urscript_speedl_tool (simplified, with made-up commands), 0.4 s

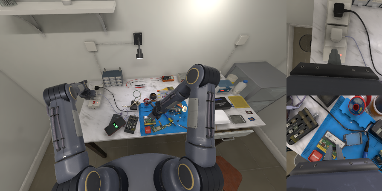R 68 771 421, -21 95 21, 69 -1 72, 12. L -444 740 590, -8 94 33, 99 4 11, 0. Base. Head -6 50. Camera 828, 0 77 64, 100 0 0

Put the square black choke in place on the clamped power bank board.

right: speedl(in_tool([-0.001, -0.016, -0.001, -0.23, 0.08, 0.61]), a=5)
right: rq_move(236)
left: speedl(in_tool([0.000, 0.002, -0.001, 0.00, 0.00, 0.00]), a=5)
left: rq_move(255)
set_base([0.000, 0.000, 0.000])
set_head([0.00, 0.00])
